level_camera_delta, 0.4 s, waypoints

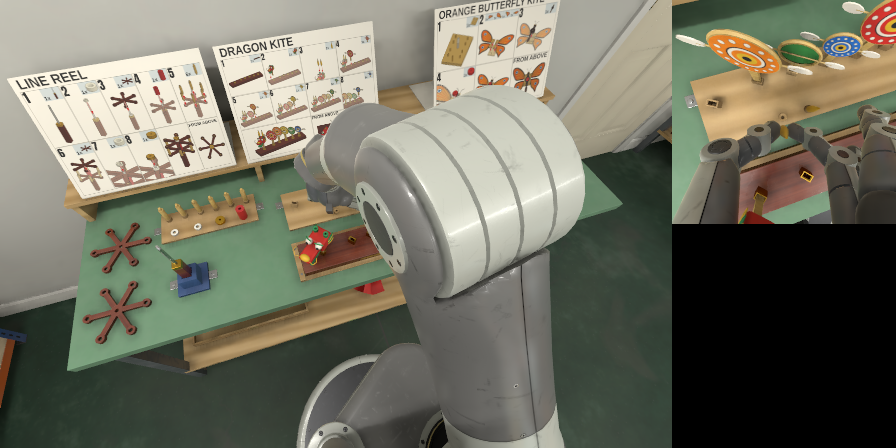R -3 679 484, 8 93 37, 100 -7 -4, 6, tips 0 -16 175, 30 99 175, 0 13 178, -30 99 175. Base. Head 40 59. Camera 783, 0 86 51, 100 0 0

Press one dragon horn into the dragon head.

R487435423500460500494t500518492i500500500m500473486r500500500 B500500500
